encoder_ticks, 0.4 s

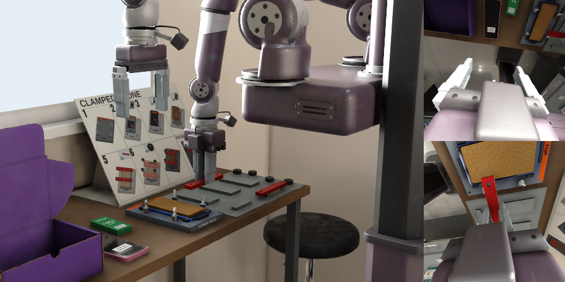R joints -27 59 15 97 -1 10 -64, 396 -19 83, 0 -1 -100, 100 5 0, 21. L joints 18 1 29 124 0 26 -18, 310 270 303, 0 0 -100, 0 -100 0, 94. Torso joints 857. Base. Camera -544 1087 497, 62 -75 -22, -77 -64 0
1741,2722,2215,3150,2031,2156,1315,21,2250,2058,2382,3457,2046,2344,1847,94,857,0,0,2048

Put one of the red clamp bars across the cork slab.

1685,2867,2106,2929,2048,2336,1355,11,2251,2054,2389,3454,2047,2343,1846,94,857,0,0,2048
